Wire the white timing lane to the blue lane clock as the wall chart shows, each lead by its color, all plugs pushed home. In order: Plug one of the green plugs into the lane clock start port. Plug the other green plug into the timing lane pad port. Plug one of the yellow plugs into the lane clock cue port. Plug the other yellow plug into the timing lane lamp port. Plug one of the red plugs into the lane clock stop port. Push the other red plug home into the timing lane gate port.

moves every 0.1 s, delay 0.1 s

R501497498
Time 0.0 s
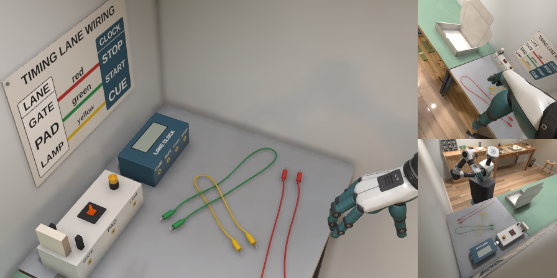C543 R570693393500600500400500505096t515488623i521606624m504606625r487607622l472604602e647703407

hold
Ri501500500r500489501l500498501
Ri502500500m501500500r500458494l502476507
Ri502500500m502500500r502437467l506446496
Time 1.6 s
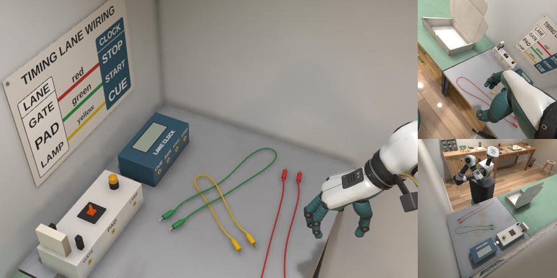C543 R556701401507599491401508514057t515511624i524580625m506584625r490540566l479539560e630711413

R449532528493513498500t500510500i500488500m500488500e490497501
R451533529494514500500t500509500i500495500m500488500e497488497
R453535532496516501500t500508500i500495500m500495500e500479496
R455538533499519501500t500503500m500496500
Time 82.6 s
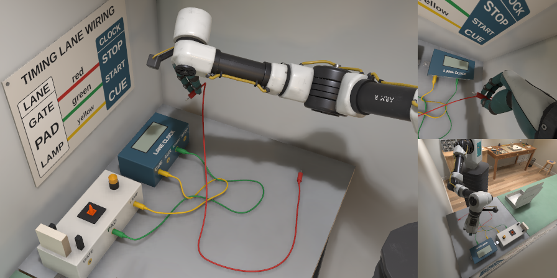C543 R492698504533594497451520585005t515536624i524557625m506556625r490542556l478542551e563671465

R501525498e500524501
R501527499e501526501
R501525499e500525502
R501523499e500524502
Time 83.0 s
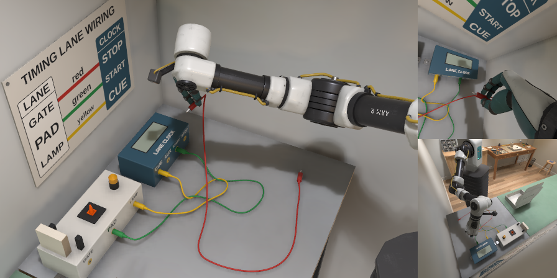C543 R491708504533594497451520585005t515536624i524557625m506556625r490542556l478542551e564678465

R501522499e500523502
R501522499e501522503
R501522499e501522503
R502522499e501521503
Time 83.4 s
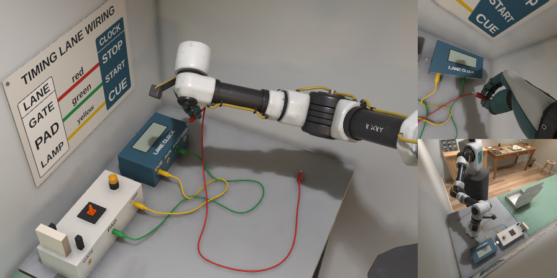C543 R491719504533594497451520585005t515536624i524557625m506556625r490542556l478542551e564690466

R502520499e501520503
R501520499e501519504
R501520499e501519504
R501520499500500500500e501518505
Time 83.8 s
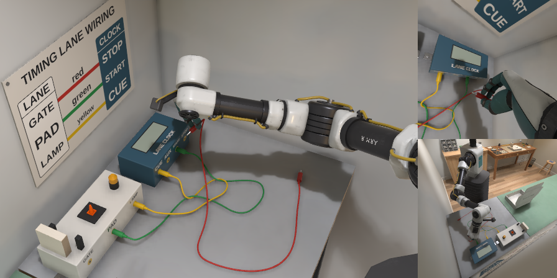C543 R491726504534594497451520585005t515536624i524557625m506556625r490542556l478542551e565695468

R501519499e502517505
R501520499e503516506
R502520499e503514507
R502519499e504512508
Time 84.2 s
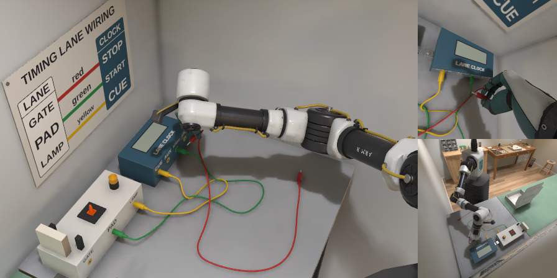C543 R491735504534594497451520585005t515536624i524557625m506556625r490542556l478542551e566702470

R502516499e504508509
R501511499e504503510
R501504499500500501500
R501499499
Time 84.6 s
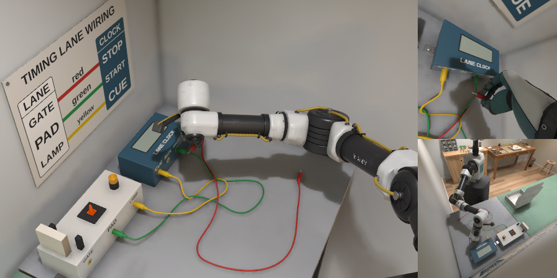C543 R491742504534594497451520585005t515536624i524557625m506556625r490542556l478542551e568705473

hold
hold
hold
hold
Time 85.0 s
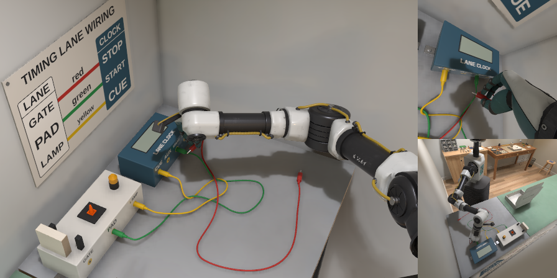C543 R491742504533594497451520585005t515536624i524557625m506556625r490542556l478542551e568703475

R503500501500503500500
R505500503500507500500
R508500507500516500500
R511501511499524502500
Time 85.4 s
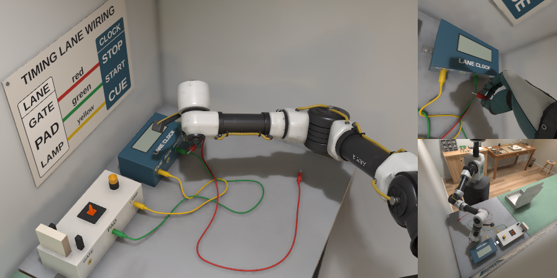C543 R492742505533594495454520587005t515536624i524557625m506556625r490542556l478542551e568705474

R512503512499531504500
R512505513500533506500
R511507512500533507500
R510508512500533509500
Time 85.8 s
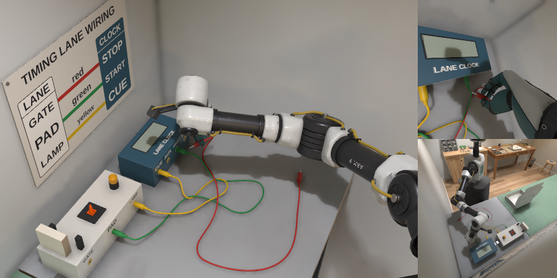C543 R495744509525595483488520597005t515536624i524557625m506556625r490542556l478542551e564708472

R508509511500532510500
R506511511501532510500
R504512510501530511500
R502513508501528511500
